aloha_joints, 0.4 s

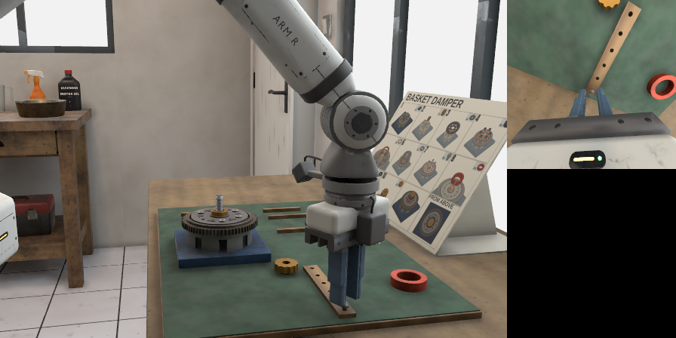R joints -2 49 91 0 41 -127, 654 22 864, 0 0 -100, 77 64 -1, 20. Torso joints 539. Base. Camera 522 -593 1155, 2 98 -21, 100 -2 0
[-0.038, 0.852, 1.584, -0.006, 0.710, -2.224, 0.18, 0.539, 0.000, 0.000, 0.000]

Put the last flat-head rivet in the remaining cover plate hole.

[-0.034, 0.866, 1.581, 0.001, 0.697, -2.233, 0.18, 0.539, 0.000, 0.000, 0.000]
